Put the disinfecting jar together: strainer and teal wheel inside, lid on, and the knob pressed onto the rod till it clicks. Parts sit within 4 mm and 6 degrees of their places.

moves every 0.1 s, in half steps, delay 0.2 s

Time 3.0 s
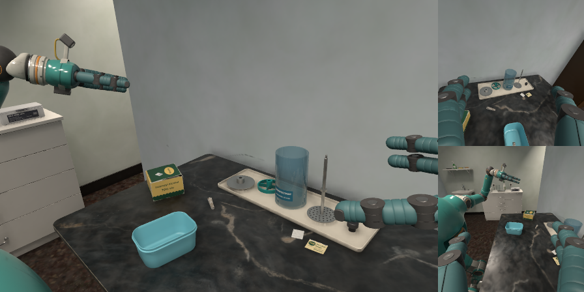C522 R541536314430522568569498572126t500425646i512574647m488574647e560587243 L444523414592528528533485407126t500575645i512426647m488426647e346566390

hold
B501501496
B503504486
B506507472
B509510459
B512513447
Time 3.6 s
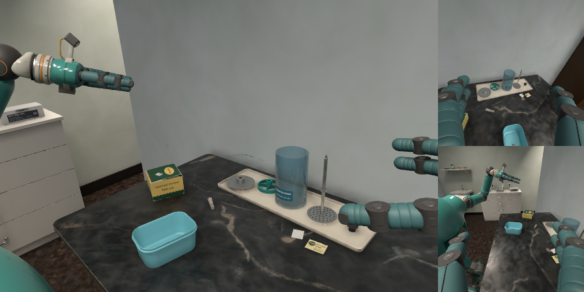C522 R542536311433522571572498569126t500425646i512574647m488574647e559587239 L450522415593528524529485405126t500575645i512426647m488426647e351566395

B514515438
B516516432
B517517429
B517517427
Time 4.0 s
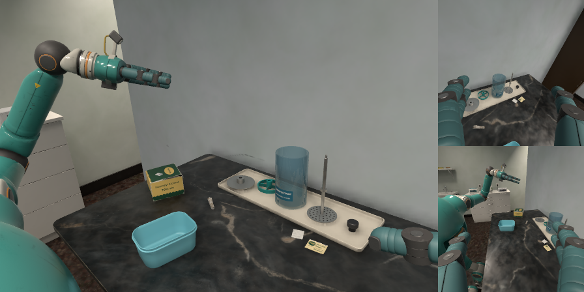C522 R547536298447522582583498555126t500425646i512574647m488574647e550587225 L475523417596528507512485402126t500575645i512426647m488426647e374566416

B516516429
B515515435
B513514443
B511512452
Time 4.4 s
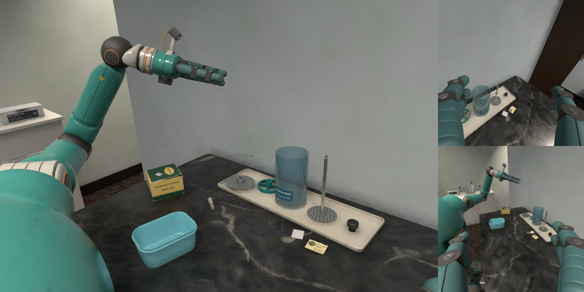C522 R550536280467522592594498534126t500425646i512574647m488574647e537587210 L509523413595528484488485402126t500575645i512426647m488426647e406566434

B508509464
B505505478
B502502491
hold
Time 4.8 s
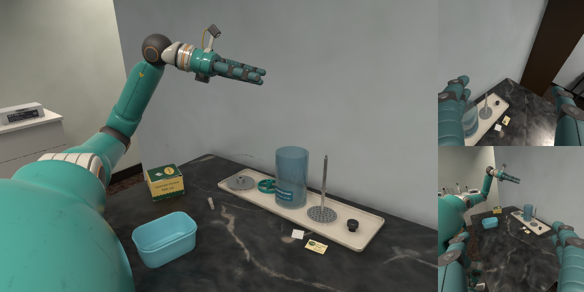C522 R551536273476522595597498525126t500425646i512574647m488574647e529587203 L521523410593528475479485403126t500575645i512426647m488426647e425566441

hold
hold
hold
L501506506500500502500t500496500i500504500m500504500
